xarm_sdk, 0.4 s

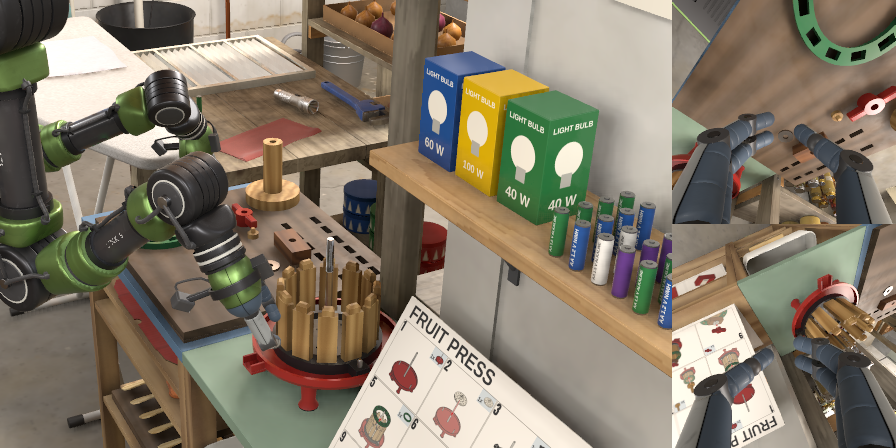R 330 -478 1032, 48 22 -85, 13 94 31, 22, tips 0 -20 145, 12 19 147, -12 19 146. L 446 76 941, 12 -13 -98, 69 73 -1, 21, tips 0 20 145, 12 -19 147, -12 -19 146. Base. Camera -115 -1528 1773, 41 79 -46, 90 -44 3
right.set_servo_cartesian([329.6, -478.1, 1031.6, 159.8, 24.8, 163.5])
right.set_gripper_position(146)
right.move_thumb(0.0, -19.9, 144.9)
right.move_index(11.5, 18.8, 146.7)
right.move_middle(-11.5, 18.9, 146.4)
left.set_servo_cartesian([446.3, 76.1, 941.3, -179.5, 10.2, 136.6])
left.set_gripper_position(144)
left.move_thumb(0.0, 19.8, 145.4)
left.move_index(11.5, -18.8, 146.6)
left.move_middle(-11.5, -18.6, 146.2)
base.move(0.0, 0.0, 0.0)

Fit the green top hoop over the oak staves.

right.set_servo_cartesian([329.8, -477.8, 1031.7, 159.9, 24.8, 163.5])
right.set_gripper_position(145)
right.move_thumb(0.0, -20.0, 144.9)
right.move_index(11.5, 18.4, 146.6)
right.move_middle(-11.5, 18.5, 146.3)
left.set_servo_cartesian([416.0, 177.9, 909.2, -179.9, 4.4, 131.8])
left.set_gripper_position(143)
left.move_thumb(0.0, 19.6, 145.2)
left.move_index(11.5, -19.0, 146.6)
left.move_middle(-11.5, -18.7, 146.1)
base.move(-0.1, -0.1, 0.0)
